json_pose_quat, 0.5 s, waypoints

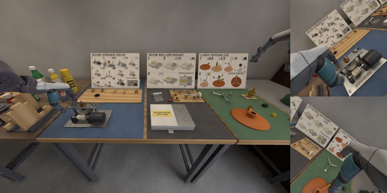R 685 -629 303, 0 0 -100, 100 0 0, 119, tips 21 -14 152, 30 130 154, 6 130 155. L 689 358 103, 5 -1 -100, -95 31 -6, 25, tips 22 -24 153, 23 -85 154, 8 -55 92. Base. Head -5 34. Camera 267 -7 429, 82 -7 -57, -8 -100 0
{"right": {"position": [0.685, -0.629, 0.303], "rotation": [0.001, -0.707, -0.707, 0.001], "gripper": 0.119, "thumb": [0.021, -0.014, 0.152], "index": [0.030, 0.130, 0.154], "middle": [0.006, 0.130, 0.155]}, "left": {"position": [0.689, 0.358, 0.103], "rotation": [0.018, -0.587, 0.809, -0.021], "gripper": 0.025, "thumb": [0.022, -0.024, 0.153], "index": [0.023, -0.085, 0.154], "middle": [0.008, -0.055, 0.092]}, "base": [0.000, 0.000, 0.000], "head": [-0.079, 0.601]}

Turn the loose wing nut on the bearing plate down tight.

{"right": {"position": [0.683, -0.629, 0.304], "rotation": [0.000, -0.707, -0.707, 0.000]}, "left": {"position": [0.698, 0.349, 0.133], "rotation": [0.017, -0.585, 0.810, -0.021], "gripper": 0.015, "thumb": [0.022, -0.023, 0.153], "index": [0.025, -0.066, 0.148]}, "head": [-0.082, 0.600]}
